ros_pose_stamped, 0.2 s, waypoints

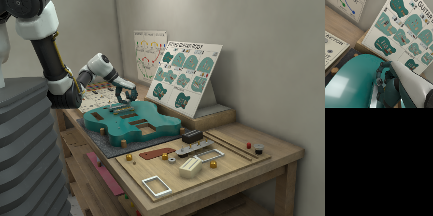R 521 -306 910, 0 0 -100, 35 -94 0, 4, tips 8 34 107, 27 61 108, 6 45 69, -10 42 62, -22 40 56. Base. Camera -728 -536 1272, 95 6 -30, 4 -100 -7
pose: {position: {x: 0.5215, y: -0.3060, z: 0.9104}, orientation: {x: 0.984, y: 0.180, z: 0.000, w: 0.000}}
gripper: {position: 0.0040}
thumb: {thumb_x: 0.0084, thumb_y: 0.0338, thumb_z: 0.1069}
index: {index_x: 0.0266, index_y: 0.0605, index_z: 0.1078}
middle: {middle_x: 0.0062, middle_y: 0.0451, middle_z: 0.0691}
ring: {ring_x: -0.0097, ring_y: 0.0421, ring_z: 0.0621}
little: {little_x: -0.0217, little_y: 0.0403, little_z: 0.0560}
base: {forward: 0.0000, left: 0.0000, turn_left: 0.000}

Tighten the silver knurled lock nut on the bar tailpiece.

pose: {position: {x: 0.5213, y: -0.3060, z: 0.9104}, orientation: {x: 0.984, y: 0.176, z: 0.003, w: 0.000}}
gripper: {position: 0.0000}
thumb: {thumb_x: 0.0190, thumb_y: 0.0372, thumb_z: 0.1042}
index: {index_x: 0.0191, index_y: 0.0567, index_z: 0.1051}
middle: {middle_x: 0.0062, middle_y: 0.0451, middle_z: 0.0683}
ring: {ring_x: -0.0097, ring_y: 0.0421, ring_z: 0.0617}
little: {little_x: -0.0213, little_y: 0.0404, little_z: 0.0556}
base: {forward: 0.0002, left: -0.0001, turn_left: 0.001}
